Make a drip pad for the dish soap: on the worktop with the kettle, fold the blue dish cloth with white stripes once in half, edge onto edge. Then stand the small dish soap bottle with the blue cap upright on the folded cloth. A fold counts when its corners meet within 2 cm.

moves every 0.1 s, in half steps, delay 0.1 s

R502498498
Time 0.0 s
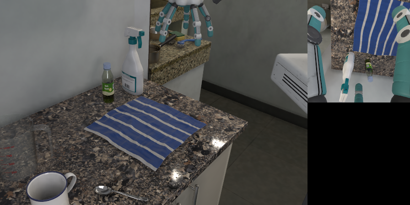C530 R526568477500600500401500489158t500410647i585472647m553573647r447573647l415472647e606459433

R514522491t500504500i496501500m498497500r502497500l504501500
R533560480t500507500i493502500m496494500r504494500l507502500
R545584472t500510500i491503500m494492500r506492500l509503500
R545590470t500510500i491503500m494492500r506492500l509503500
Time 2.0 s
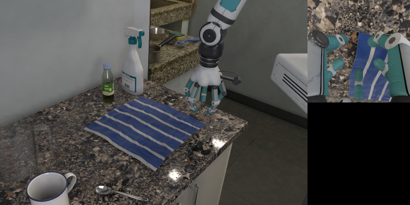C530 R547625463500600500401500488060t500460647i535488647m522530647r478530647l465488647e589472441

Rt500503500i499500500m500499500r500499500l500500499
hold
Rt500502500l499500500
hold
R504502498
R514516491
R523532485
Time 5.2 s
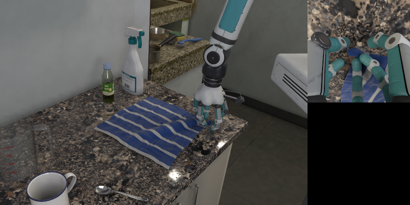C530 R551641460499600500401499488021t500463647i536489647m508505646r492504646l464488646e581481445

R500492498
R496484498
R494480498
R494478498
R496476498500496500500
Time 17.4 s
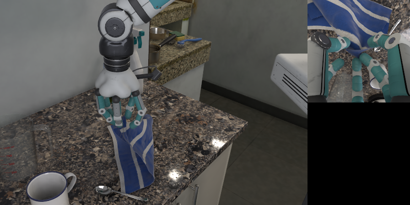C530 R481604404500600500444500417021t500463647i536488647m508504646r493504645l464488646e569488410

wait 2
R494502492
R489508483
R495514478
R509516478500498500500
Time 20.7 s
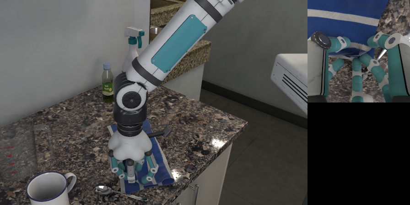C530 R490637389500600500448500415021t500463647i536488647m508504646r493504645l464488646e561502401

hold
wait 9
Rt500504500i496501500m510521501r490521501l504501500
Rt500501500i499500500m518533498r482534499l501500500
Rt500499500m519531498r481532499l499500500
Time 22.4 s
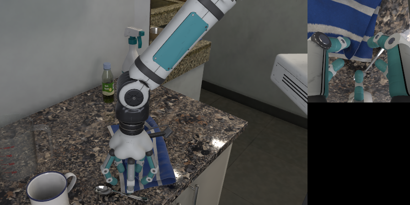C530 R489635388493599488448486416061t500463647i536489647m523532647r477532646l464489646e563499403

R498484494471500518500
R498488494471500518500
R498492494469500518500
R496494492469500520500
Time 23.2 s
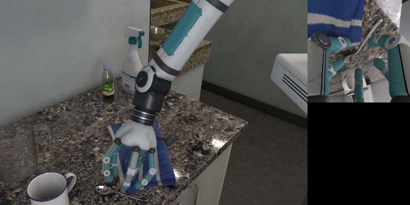C530 R485634381475587458454451426059t500462647i536489647m522531647r478530647l464489646e563497411

R500452492
R506446504510500495500
R510460509519498489500
R515470517525498485500
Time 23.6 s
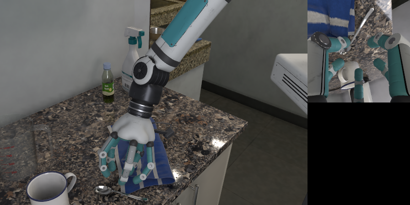C530 R486625382478591464453458423059t500462647i536489647m522531647r478530647l464489646e567491409

R523478527527500483500
R530480537529500482500
R534484544531500482500
R534486546531500480500
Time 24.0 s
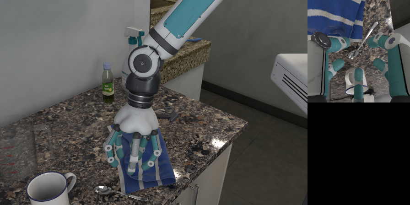C530 R492621389490598484449481416059t500462647i536489647m522531647r478530647l464489646e570486407

R535492548529502482500
R535494558521504487500
R540496572512506491500
R540498582506506496500
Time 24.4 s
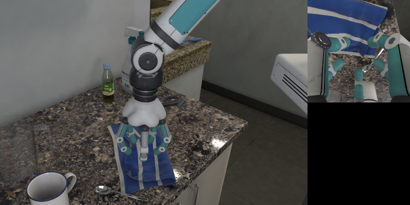C530 R499620402500600499446499416059t500462647i536489647m522531647r478530647l464489646e572484409

R538500586502508500500
R532498586500508500500
R528498579500508500500
R516498547
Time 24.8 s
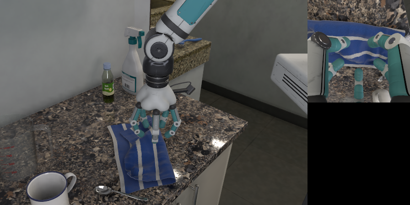C530 R506620420500600500441500419059t500462647i536489647m522531647r478530647l464489646e575480417

R509500516
hold
hold
hold
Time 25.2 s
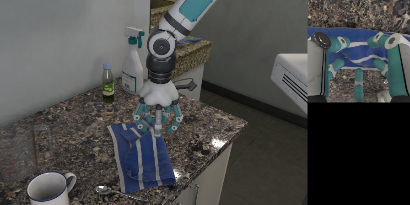C530 R507620422500600500441500419059t500462647i536489647m522531647r478530647l464489646e575480418

hold
R496510500500502500500t500504500i496501500m498497500r502497500l503501500
R490522499500504500500t500507500i493502500m496494500r504494500l506502500
R486528497500504500500t500510500i490503500m494492500r506492500l509503500
R486526497500504500500t500510500i489503500m493491500r507491500l510503500
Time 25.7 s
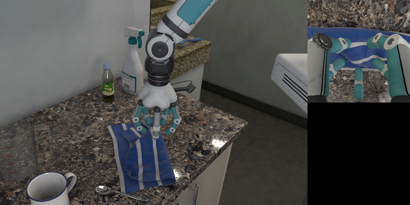C530 R505624422500600500439500421047t500469647i530490647m519526647r481525647l469490646e572484418

R486526499500504500500t500511500i488504500m493491500r507491500l511503500
R486526499500504500500t500505500i494502500m497495500r503495500l505501500
R484524497500504502500t500505500i495502500m497495500r503496500l505502500
R484522495t500503499i495502498m497496498r503496498l504501499
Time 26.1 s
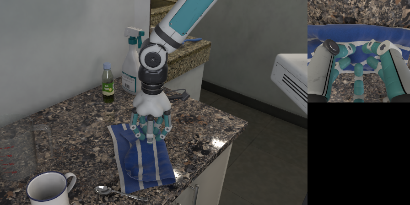C530 R501630422500600500437500423028t500479647i520494647m513518647r487518647l478493647e568489418

R484522495t500509496i487504493m492490494r508490494l512504494
R482520495t500501500i500500499m499499500r501499500l502501500
R484520497i503499502
R486518497t500496502i506498503
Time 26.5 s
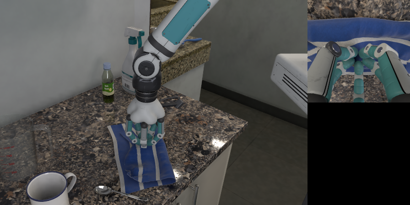C530 R497634421500600500437500423016t500483645i514496644m509513645r491513645l484495645e564495418

R488516497
R488514497
R490514497
R492512496
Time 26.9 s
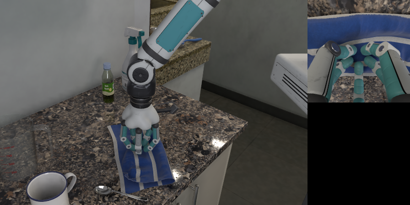C530 R494639420500600500437500423022t500480647i519494646m511515647r489515646l482494646e562499417

R496506498
hold
hold
Rm505506499r495506499l493497499
hold
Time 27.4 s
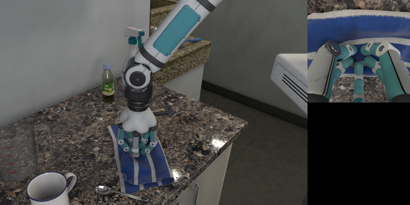C530 R493640420500600500437500423022t500480647i519494646m511515647r489515646l482494646e561500417

Rm511515505r493510502l483494505
Rm510515505r491512504l483495505
Rm511515504r491513503l483495504
Rm511515502r492512502l482494503
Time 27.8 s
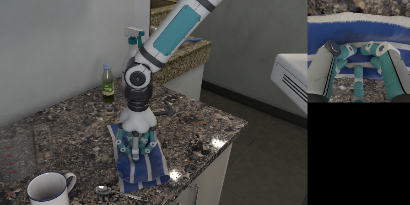C530 R493639419500600500437500423047t500480647i519494646m523532651r479528649l464489650e561500417

Rm511515502r492511501l482494502
Rm511515500r492511500l482494501
Rm511515499r492511499l482494500
Rm511515498r493510499l482494499
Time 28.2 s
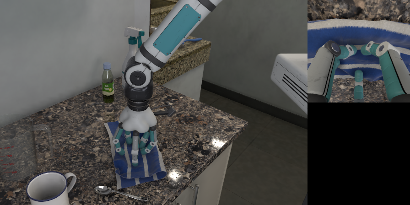C530 R493639419499600500437500423072t500480647i519494646m536549652r470542649l447483652e561500417

Rm511515497r492511498l482494498
Rm510514496r492511498l482494497
Rm508511497r494509498l483494496
Rm506507498l486495497
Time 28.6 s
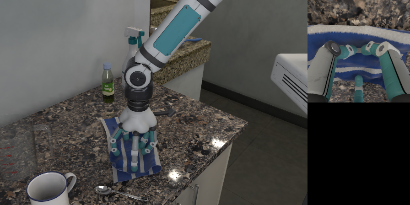C530 R493640419500600500437500423094t500480647i519494646m547565649r462553647l428477650e561500417

Rm504505499l490496497
Rm503504499l492497498
Rl494498498
hold
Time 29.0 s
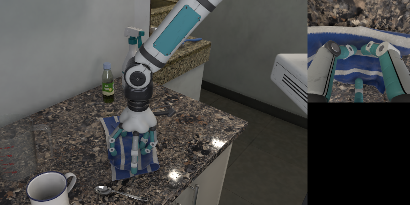C530 R493640420500600500437500423103t500480647i519494646m553572647r459556646l414472646e561500417

hold
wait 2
R502484500t500482500i517494500m498498500r502497500l506502501
R502470500m496495500r504494500l509503501
R502462500m494493500r506492500l511504501
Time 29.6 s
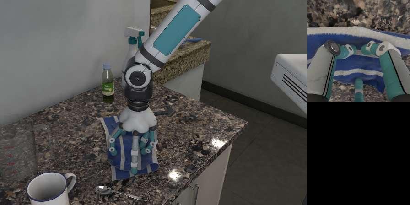C530 R493636420500600500437500423107t500467647i529490646m550570647r461554646l418473646e562498417

R504460500m494492500r507491500l510504500
R502450498500504500500m494492499r507490500l510503500
R504442494500508500500m494491500r507490500l510503500
R509442476500512500500m494491500r507490500l510503500
